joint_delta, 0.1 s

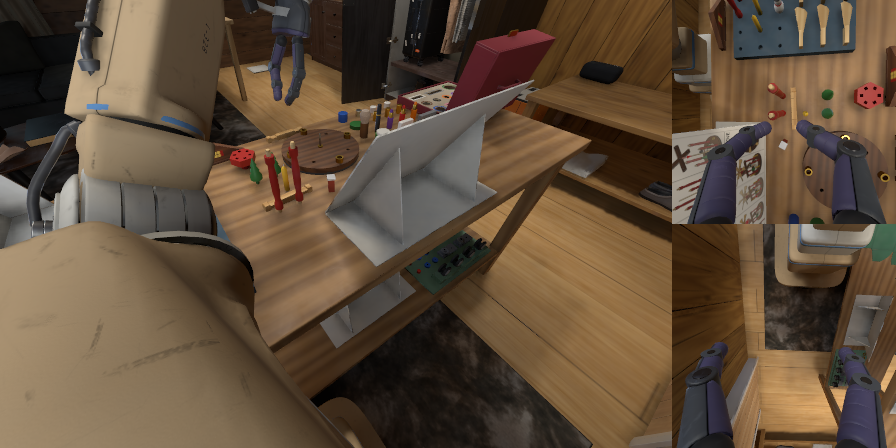R joints 144 19 -107 99 -83 45 76, 367 -177 211, 0 0 -100, 0 100 0, 126, tips 0 -74 146, 0 74 147. L joints 153 32 143 53 42 107 86, 314 573 254, -34 -13 -93, -3 99 -13, 28, tips 0 23 146, 0 -22 147. Torso joints 347. Base. Head 55 45. Camera 88 69 443, 40 58 -71, 82 -57 0

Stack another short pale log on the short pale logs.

Ri500500500 L500500500500500500500501t500500500i500500500 B516501500
